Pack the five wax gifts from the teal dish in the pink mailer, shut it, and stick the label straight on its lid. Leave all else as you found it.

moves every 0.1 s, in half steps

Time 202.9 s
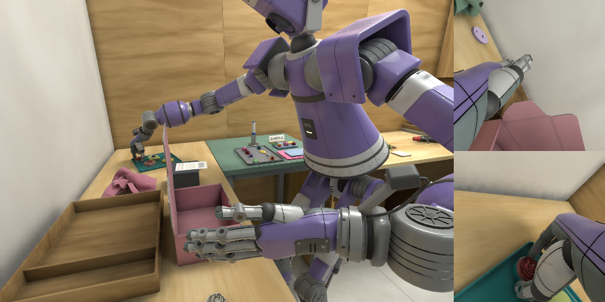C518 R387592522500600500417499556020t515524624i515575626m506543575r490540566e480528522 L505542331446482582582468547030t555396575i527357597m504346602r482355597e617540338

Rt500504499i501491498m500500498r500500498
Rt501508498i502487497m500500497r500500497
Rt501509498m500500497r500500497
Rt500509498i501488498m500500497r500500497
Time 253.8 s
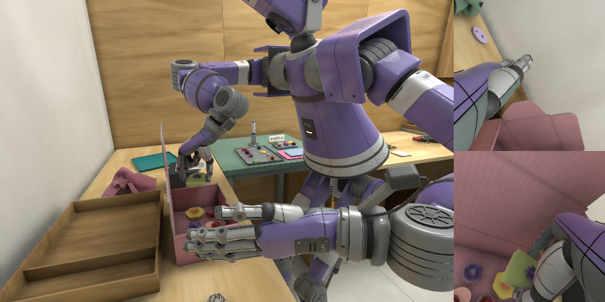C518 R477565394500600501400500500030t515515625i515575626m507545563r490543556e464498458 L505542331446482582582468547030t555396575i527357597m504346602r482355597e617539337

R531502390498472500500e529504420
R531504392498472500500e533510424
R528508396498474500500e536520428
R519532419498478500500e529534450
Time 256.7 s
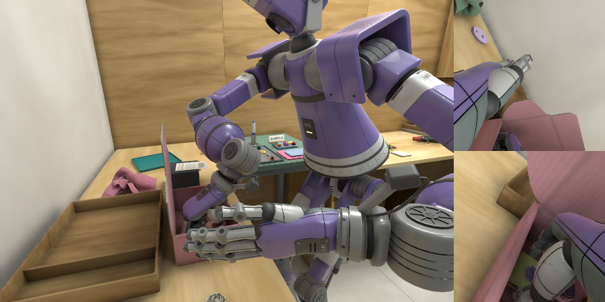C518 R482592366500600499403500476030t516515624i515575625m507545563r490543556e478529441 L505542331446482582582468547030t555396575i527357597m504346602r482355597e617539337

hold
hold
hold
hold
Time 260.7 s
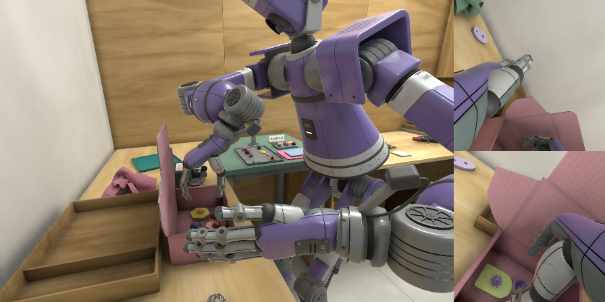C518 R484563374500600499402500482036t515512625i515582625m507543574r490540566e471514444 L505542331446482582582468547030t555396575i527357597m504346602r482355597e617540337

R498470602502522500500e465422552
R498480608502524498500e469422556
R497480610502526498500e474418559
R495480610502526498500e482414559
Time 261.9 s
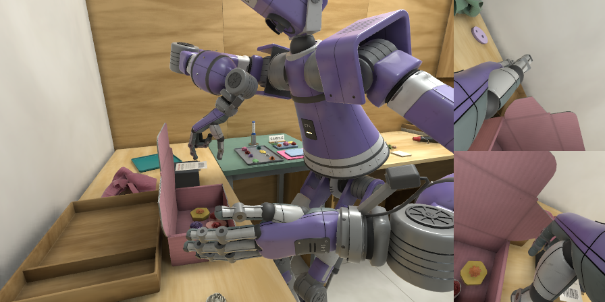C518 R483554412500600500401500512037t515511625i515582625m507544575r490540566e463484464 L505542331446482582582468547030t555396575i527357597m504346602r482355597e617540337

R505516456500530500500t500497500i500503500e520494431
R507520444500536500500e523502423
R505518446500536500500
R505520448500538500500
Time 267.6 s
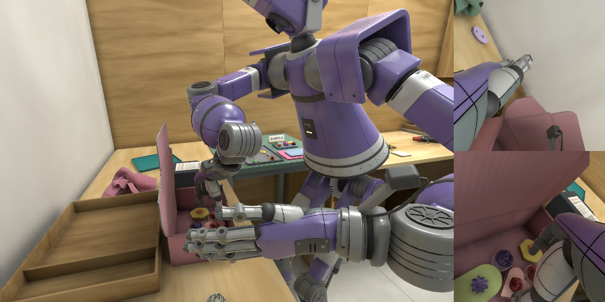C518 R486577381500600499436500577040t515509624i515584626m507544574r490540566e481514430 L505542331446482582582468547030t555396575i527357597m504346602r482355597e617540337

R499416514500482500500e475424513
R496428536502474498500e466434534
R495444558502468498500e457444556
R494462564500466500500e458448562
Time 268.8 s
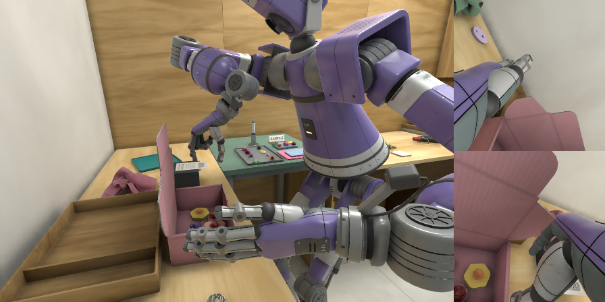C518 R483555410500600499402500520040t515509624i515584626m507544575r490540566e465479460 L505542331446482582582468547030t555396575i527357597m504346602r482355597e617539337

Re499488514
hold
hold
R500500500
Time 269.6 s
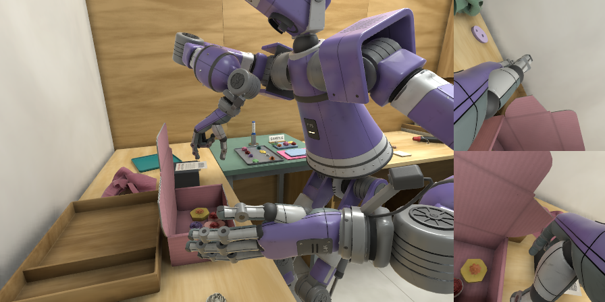C518 R486554412500600499402500519040t515509624i515584626m507544575r490540566e469477462 L506542330447482583583468546030t555396575i527357597m504346602r482355597e619539335

B480525480
B476530476
B474533474
B472537471
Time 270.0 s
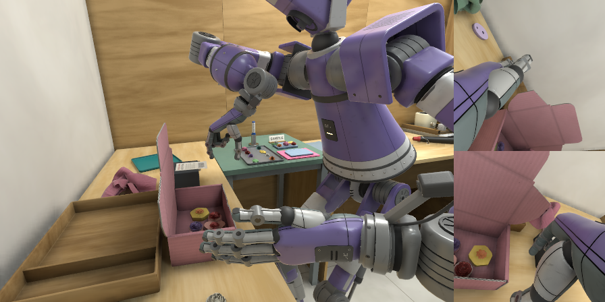C518 R497554411500600499403500525040t515509624i515584626m507544575r490540566e484477462 L512542328453482586586468540030t555396575i527357597m504346602r482355597e625539326

B470538470
B469539469
B470539469
B471538471
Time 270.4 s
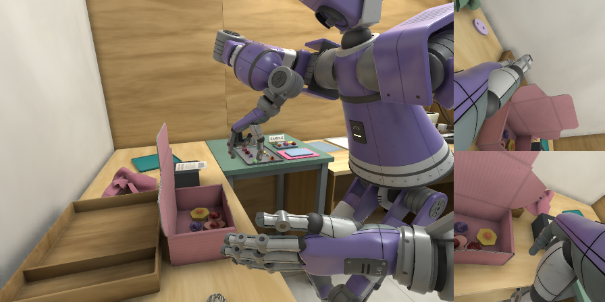C518 R513554408500600500406500533040t515509624i515584626m507544575r490540566e503477460 L521542325461482590589468533030t555396575i527357597m504346602r482355597e632539313

B472536472
B474533474
B477529477
B481525480
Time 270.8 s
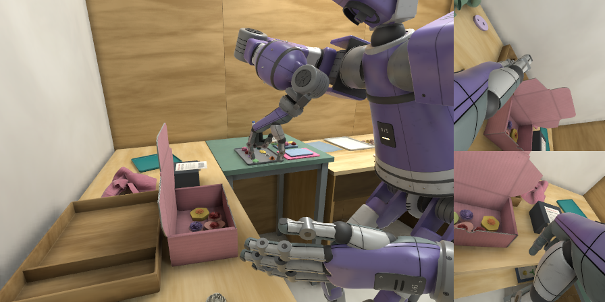C518 R526554405500600500408500540040t515509624i515584626m507544575r490540566e520477457 L527542321468482593591468526030t555396575i527357597m504346602r482355597e638539300

B485519484
B489513489
B494507494
hold
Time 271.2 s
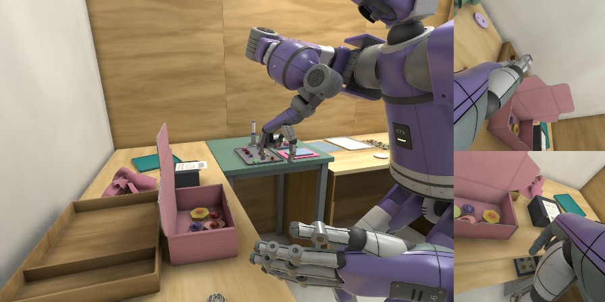C518 R531554403500600500410500543040t515509624i515584626m507544575r490540566e528477456 L530542319471482594592468523030t555396575i527357597m504346602r482355597e640539295

hold
hold
hold
hold
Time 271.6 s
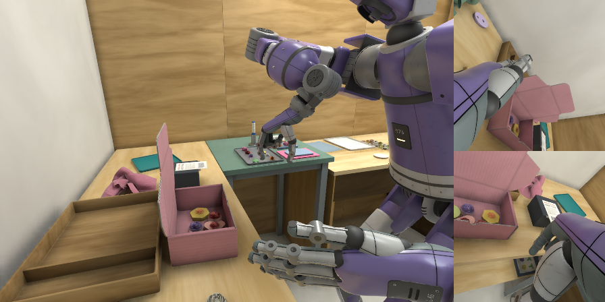C518 R531554403500600500410500543040t515509624i515584626m507544575r490540566e528477456 L530542319471482594592468523030t555396575i527357597m504346602r482355597e639539295

hold
hold
hold
Rt512506501i501509499m499500504r500500501
Rt541528495i503526495m498508528r500497513
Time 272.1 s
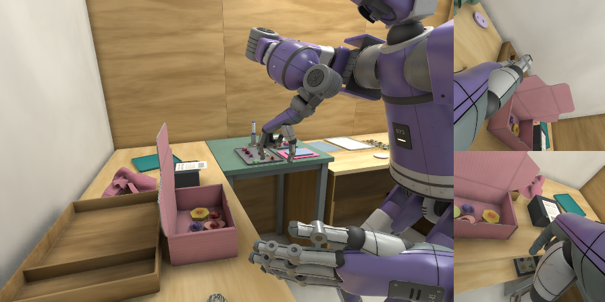C518 R531554403500600500410500543040t518510625i515586625m506544576r490540566e528477456 L530542319471482594592468523030t555396575i527357597m504346602r482355597e639539295

Rt554552479i506544484m497548550r497521545
Rt539569462i508544477m498593533r494571549
Rt501570454i509527482m500594500r493601517
Rt486545469i506513489r496579489
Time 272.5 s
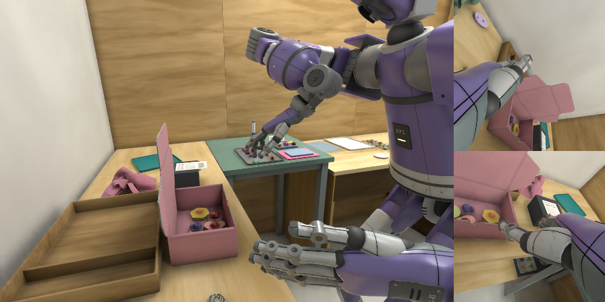C518 R531554403500600500410500543035t575582588i524636605m503629621r484605620e528477456 L530542319471482594592468523030t555396575i527357597m504346602r482355597e639539295

Ri503507492
Rt490505499m500509491r500510491
Rt495502499m500506494r499505494
Rt497501500 L496502501
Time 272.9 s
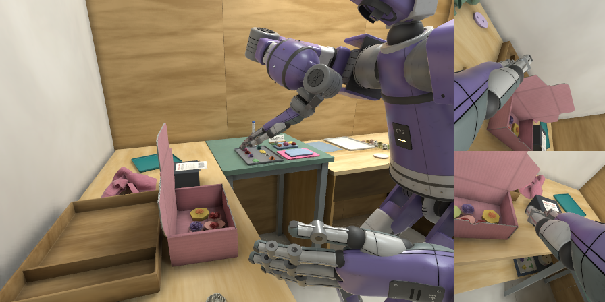C518 R531554403500600500410500543029t556603575i527643597m504652604r483643600e528477456 L530542319471482594592468523030t555396575i527357597m504346602r482355597e639539295

Rt499501499 L484510503500496498500e491510504
Rr500501499 L467520507501492494500e479520507
L450528515502490491500e468528511
L433530521500488490500e454534514
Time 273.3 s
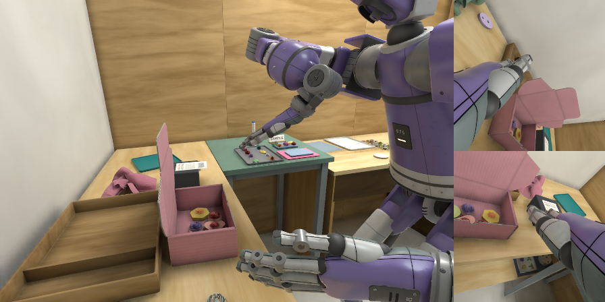C518 R531554403500600500410500543029t555604574i527643597m504653602r482645597e528478456 L524546320466483593590465526030t555396575i527357597m504346602r482355597e635543296

L417528531500486492500e440538517
L406520539501484494500e430536518
L402506546500484498500e424530517
L401492553498486502500e420522518
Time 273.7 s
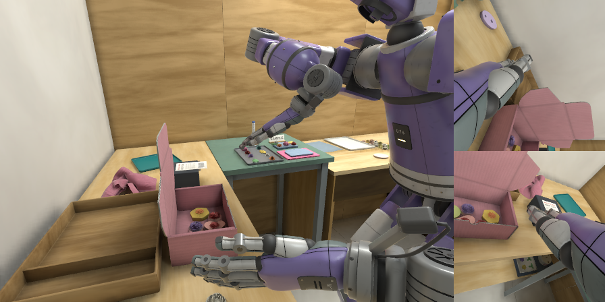C518 R531554403500600500410500543029t555604574i527643597m504653602r482645597e528478456 L505550328457484589586461534030t555396575i527357597m504346602r482355597e622551300

L408480557497488505500e420514518
L422470554497492507500
L441470546498494509500
L460476533497496507500
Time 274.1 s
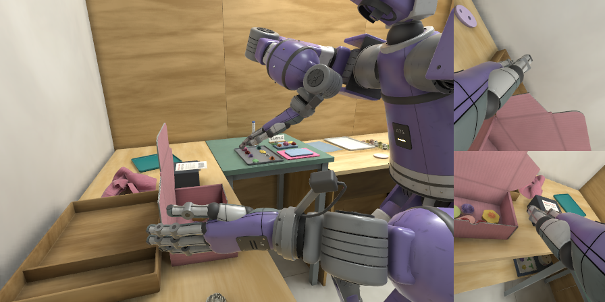C518 R531554403500600500410500543029t555604574i527643597m504653602r482645597e528477456 L488545339453482586585466540030t555396575i527357597m504346602r482355597e606553303

L478486519499496504500
L491492506
hold
hold
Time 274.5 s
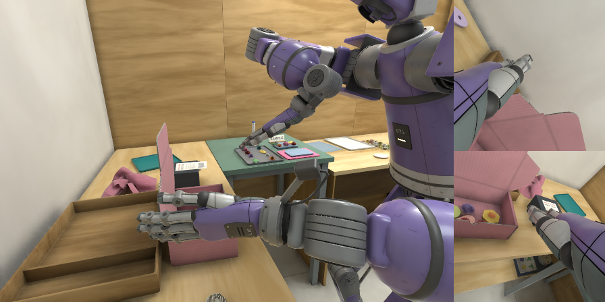C518 R531554403500600500410500543029t555604574i527643597m504653602r482645597e528477456 L485543341452482586585468541030t555396575i527357597m504346602r482355597e604552304

hold
hold
R503504493497500497500
R506510482490500492500
R510516469480500484500
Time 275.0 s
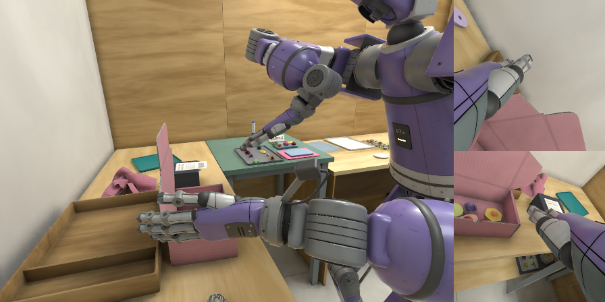C518 R532555402502600497410504543029t555604574i527643597m504653602r482645597e528479456 L485543341452482586585468541030t555396575i527357597m504346602r482355597e604552304

R512520454469500478500e492540530
R515522439459500472500e491558541
R515518427450500468500e494572546
R507508421441502466500e500580553
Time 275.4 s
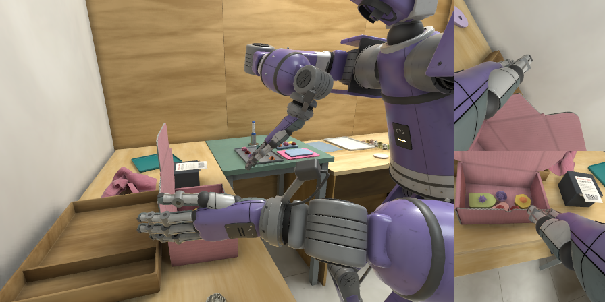C518 R535559389521593471413532538029t555604574i527643597m504653602r482645597e526490463 L485543341452482586585468541030t555396575i527357597m504346602r482355597e604552304

R494496419433506468500e507586560
R477486425426510469500e518594570
R456474440423514474500e529596576
R432468462422520480500e540596581
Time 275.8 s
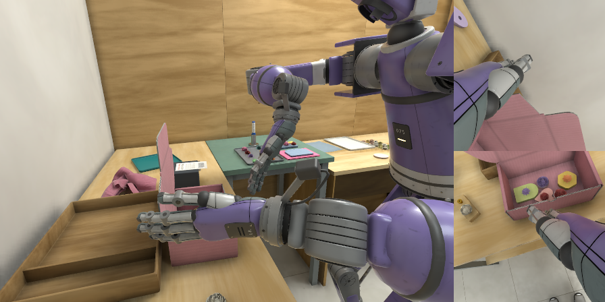C518 R532555372535562430425564519029t555604574i527643597m504653602r482645597e529507476 L485543341452482586585468541030t555396575i527357597m504346602r482355597e604552304

R410466489424524488500e551592583
R393468524430528497500e561584583
R383474557435532504500e572574583
R382480588441536513500e579560581
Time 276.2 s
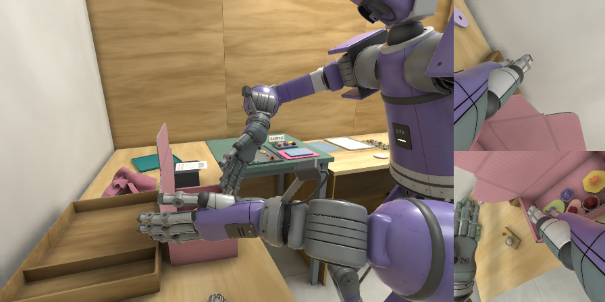C518 R511547374522519404429571498029t555604574i527643597m504653602r482645597e540524492 L485543341452482586585468541030t555396575i527357597m504346602r482355597e604552303

R388488615449538521500e583546580
R404496632460536525500e584534574
R422498638471532527500e578522565
R439498641480528529500
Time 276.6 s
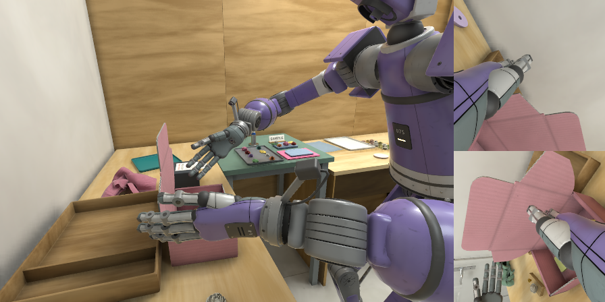C518 R490544398497492400418557497029t555604574i527643597m504653602r482645597e556531506 L485543341452482586585468541030t555396575i527357597m504346602r482355597e604552304

R458500632486524530500
R471496617492520528500
R482496596495516526500
R491496578497512521500
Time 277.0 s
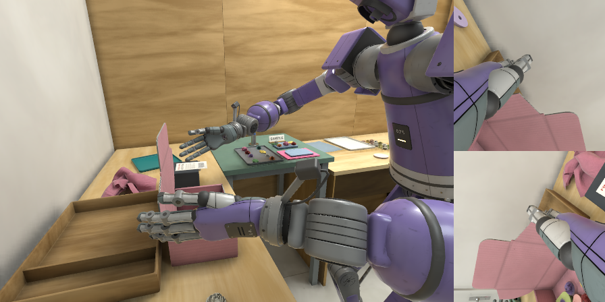C518 R483543423486484402408539507029t555604574i527643597m504653602r482645597e568530515 L485543341452482586585468541030t555396575i527357597m504346602r482355597e604552303

R496498558499508515500
R498496537500504510500
R500498516
hold
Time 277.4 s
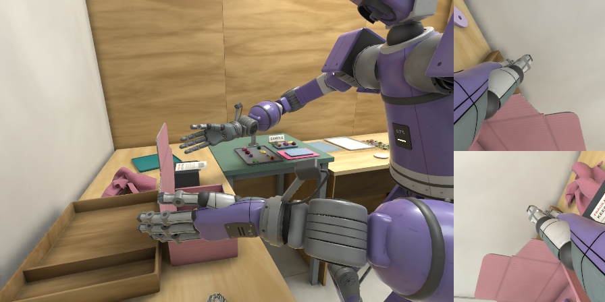C518 R483543432484482403406532510029t555604574i527643597m504653602r482645597e572528518 L485543341452482586585468541030t555396575i527357597m504346602r482355597e604552303

R500500500
hold
hold
Le499512515
Le498530535
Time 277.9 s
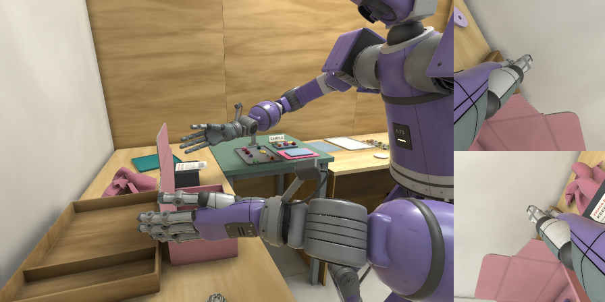C518 R483543432484482403406532510029t555604574i527643597m504653602r482645597e572528518 L485543341452482586585468541030t555396575i527357597m504346602r482355597e604553304

Le497542550
Le493546559
Le489542562
Le485540569
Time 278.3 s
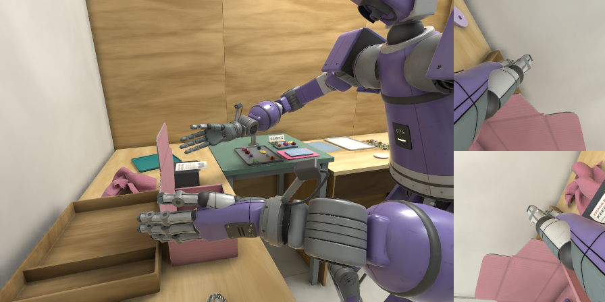C518 R483543432484482403406532510029t555604574i527643597m504653602r482645597e572528518 L486543341452482586585468541030t555396575i527357597m504346602r482355597e603562316

Le483534563
hold
hold
hold
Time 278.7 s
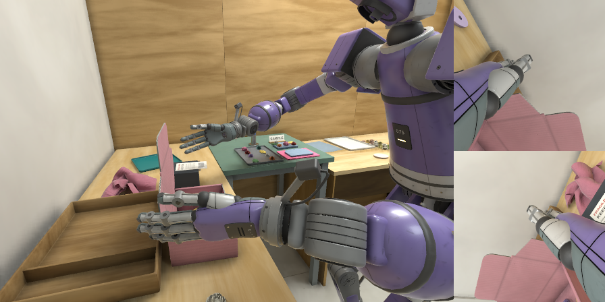C518 R483543432484482403406532510029t555604574i527643597m504653602r482645597e572528518 L486543341452482586585468541030t555396575i527357597m504346602r482355597e601566324

hold
hold
R468500476 L477500509
R436500453 L456500516
R421500440 L443500519
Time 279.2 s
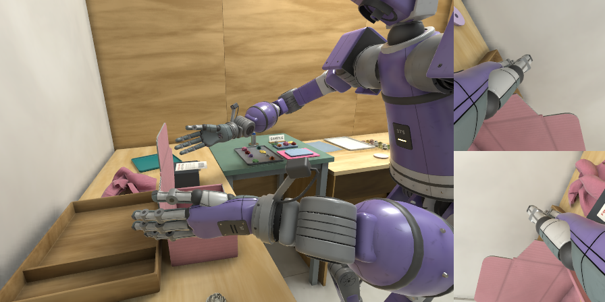C518 R477543427484482403406532510029t555604574i527643597m504653602r482645597e566530514 L482543343452482586585468541030t555396575i527357597m504346602r482355597e597565325

R426500445 L442500517
R434500451 L445498518
R439500456 L447500518
R439500456 L444500516
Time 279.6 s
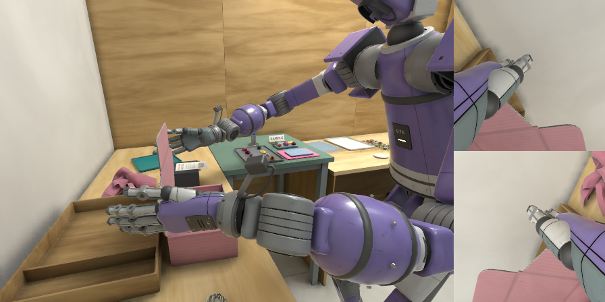C518 R463543417484482403406532509029t555604574i527643597m504653602r482645597e553530503 L470542346452482586585468541030t555396575i527357597m504346602r482355597e586563328

R439500456 L444502516
R439500456 L447500518
R439500456 L447500518
R441500456 L445500518
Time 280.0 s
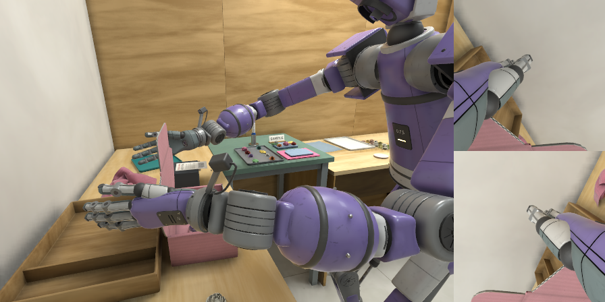C518 R450543408484482403406532509029t555604574i527643597m504653602r482645597e541527491 L459543350452482586586468541030t555396575i527357597m504346602r482355597e575558332

R446500459 L449500518
R466500465 L465500520e471478506
R492500473500502500500 L486500521e491490498
R511502483 L506500517498498500500
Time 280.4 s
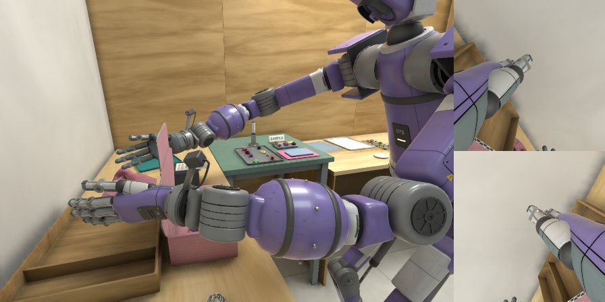C518 R443543400484482403406532510029t555604574i527643597m504653602r482645597e536526481 L451543354452482586585468541030t555396575i527357597m504346602r482355597e569554334

R521500495498504502500 L519498512498498502500
R528500498497504503500 L527500512501498504500
R534498497497504505500 L530498516503496505500
R541498489495504505500 L534498523504496507500
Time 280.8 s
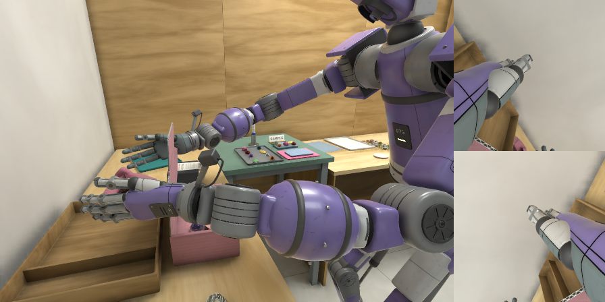C518 R448543400482481403405530511029t555604574i527643597m504653602r482645597e540532484 L456542355451481585585470543030t555396575i527357597m504346602r482355597e574557334

R545498482495504507500 L536498531504494507500
R544496476493506508500 L533498540504494507500
R541498472493506508500 L530498543504494507500
R534498468493506506500 L522498544504494507500e526520515
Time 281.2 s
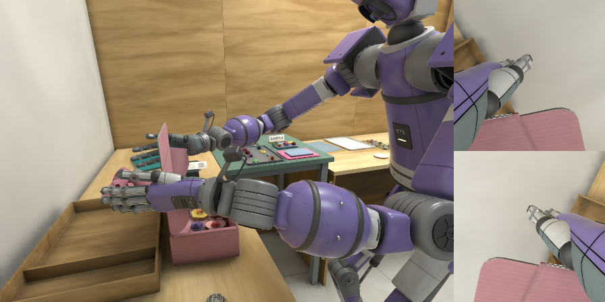C518 R457542397481478404404526513029t555604574i527643597m504653602r482645597e548544484 L463542361450478584586474545030t555396575i527357597m504346602r482355597e581563336

R530498467493506506500 L516498546504494507500e520514508
R524500470 L513500540e512510510
R523502472 L512502534e510508510
R520504481 L511504524e511506504
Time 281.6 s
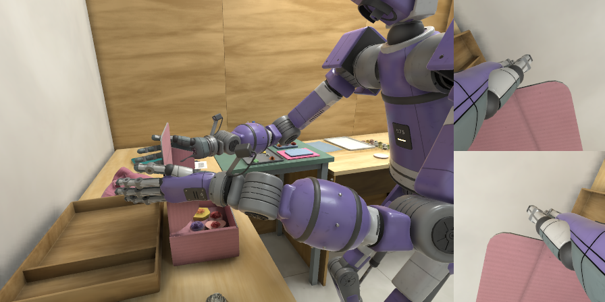C518 R462542391479476405404524515029t555604574i527643597m504653602r482645597e554554477 L466542369448476582585476547030t555396575i527357597m504346602r482355597e584565338

R524508487498502500500 L516508519r500501501e515508501
R526512490 L522512518502498500500e521512503
R529516494498504498500 L524518515502496500500r500501502e526516508
R530522495496506499500 L526524515504494499500r499500501e531518512
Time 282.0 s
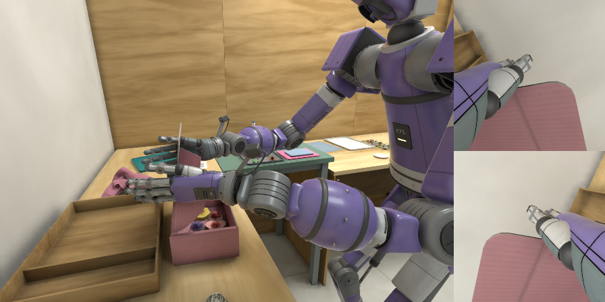C518 R466543391477477405404523517029t555604574i527643597m504653602r483645597e559559476 L470543371446477581584477549030t555396575i527357597m504346602r483355597e588567337

R530528495494508499500 L528528514506494501500e535520521
R530532497493508497500 L528530514506494501500e537522529
R528534498495508497500r499499501 L525536513506492499500r499500500e536522533
R524538499495508497500r498499501 L521538512506490499500e534520531
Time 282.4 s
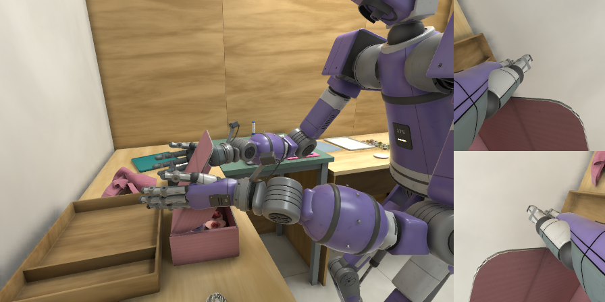C518 R472549392472477407405523523029t555604574i527643597m504653602r483645597e569566472 L475549371442478578581478554030t555396575i527357597m504346602r483355598e595571341

R522536497494508499500 L519536510506492501500r498500500e529514528
R513526495494506499500r498499501 L510526510506496501500e519508520
Le506502509
L498506509
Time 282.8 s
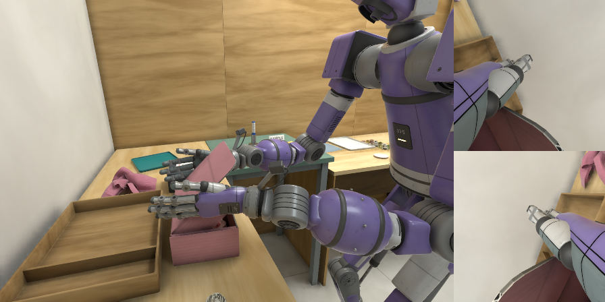C518 R474553393468477408406523527029t555604574i527643597m504653602r483644598e575569469 L478553371439477576579478557030t555396575i527357597m504346602r483354597e599573345

Rr498499501
R503504493498500498500 L498506509502500500500
R506512490511498504500 L503514512489502498500r497501500
R510520490524494507500r498499502 L507520515475504497500
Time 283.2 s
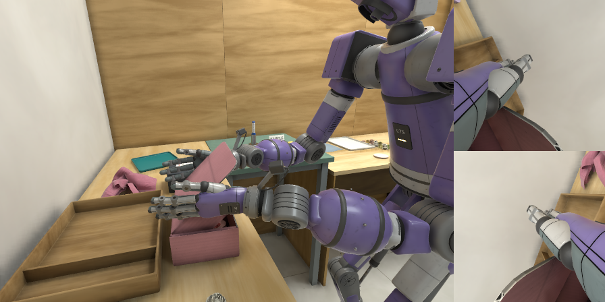C518 R475554392468480407406521528029t555604574i527643597m504653602r482644598e575569469 L478554372439480577579480558030t555396575i527357597m504346602r482355597e600573345

R514522491533494509500 L510524516467506497500t499499500
R515522493535494511500r499500500 L511524514465506498500r499501500
R515522493536492513500r500501499 L511524512463506498500t500499500r501500500
R513524495536492513500r501501498 L510526510463506498500r502500500
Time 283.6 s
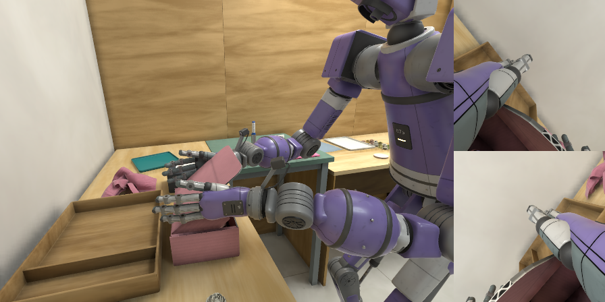C518 R477559392474501403404507526029t555604574i527643597m504653602r481644599e572566476 L481559373442501582581493558030t556396574i527357597m504346602r480356597e601572341

R514524497536492513500r502501499e483478534 L510530506461508498500t498499500r502500501
R512526499536492513500 L511530504461510500500t495498500r501500501
R511526504538490512500t500500501 L510530500461510500500t499499500
R510528506538490514500 L512528497461510500500t498499500
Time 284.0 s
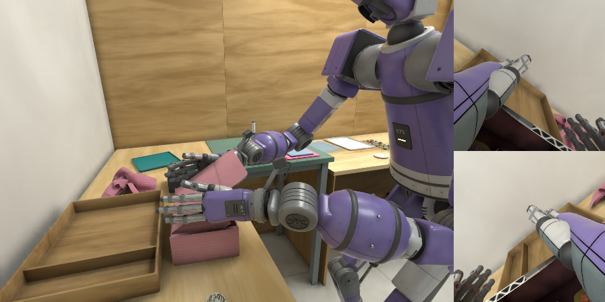C518 R480565393479524405402493519029t555604574i527643597m504653602r482645597e568561484 L483565374448524582585508552029t554395574i527357597m504346602r482355598e601570333

R508526508536490515500 L511526495461510500500t501501500
R508526510536488515500 L511528494461510500500
R509526512536488517500t501500500 L510526492462512502500t502501500
R507526513534488517500 L510526492462512502500t501500500e496478456
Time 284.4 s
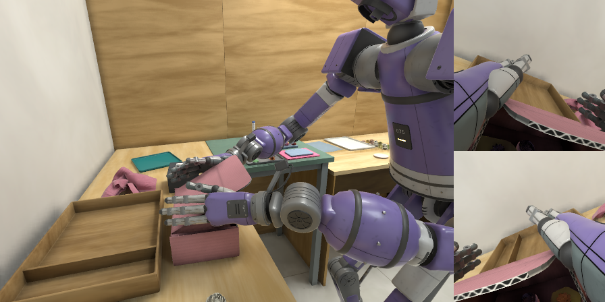C518 R482571395483545413403478508029t556604575i527643597m504653602r483645598e564555490 L486571372454545576589521541030t555396574i527357597m504346602r482355598e601567326

R507526513534488515500t501500499 L512524489462512504500t501500500
R505524513534486515500t497501500 L510522490464512504500
R505524513533486517500t498501500 L510524490462514504500
R505522513533486517500 L508524490462514504500
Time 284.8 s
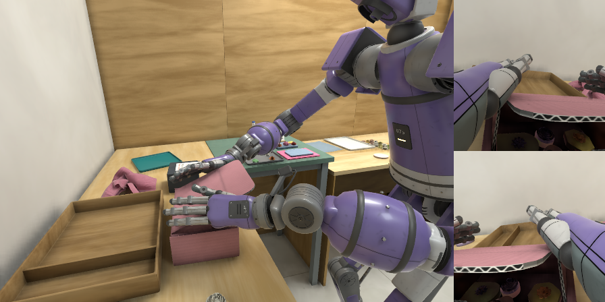C518 R483577398484563424406467492029t555604574i527643597m504653602r483645598e560548495 L488577370459564565591533525030t556396574i527357597m504346602r482355598e600563318

R505524511533486517500 L506524490464514506500
R502522510533486519500t501500500 L506522490464514506500
R502524510531486520500t502499500 L506524490462514506500
R502524510531486518500 L504524491462514506500
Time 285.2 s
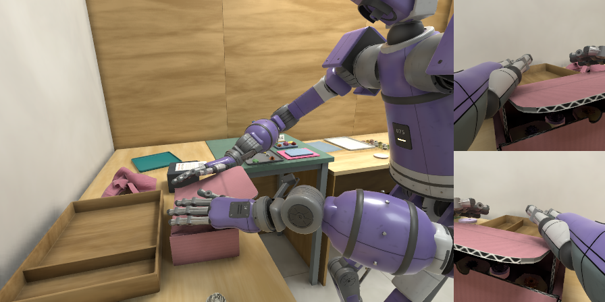C518 R484582401481577439413458475030t557604574i527643597m504653602r483645598e557544497 L490582367461577550591541507030t556396574i527357597m504346602r482355598e598559313

R500526510533486517500 L504528491462514506500
R500526510532488515500t499500500 L505524493466514503500
R501518506521492510500 L497504503476514501500
Rt499501500 L487482517488516501500t499500500
